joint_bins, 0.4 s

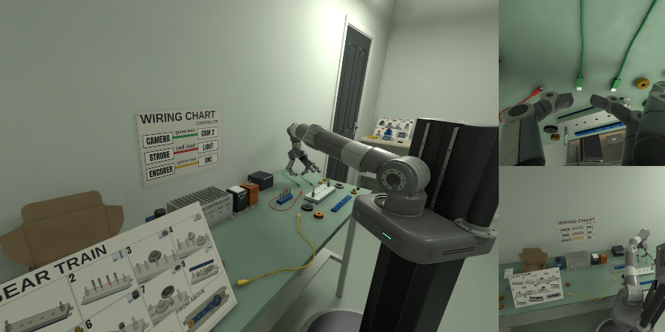R joints 68 80 -65 42 16 119 28, 76 -681 69, -8 27 -96, -99 -12 5, 27, tips 0 -26 158, 30 122 159, 0 24 160, -30 124 157. Torso joints 780. Base. Camera 703 565 563, -23 -92 -31, -97 23 3

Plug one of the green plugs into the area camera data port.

127 138 132 131 141 110 138 44 128 128 128 128 128 128 128 128 128 128 128 128 128 128 128 128
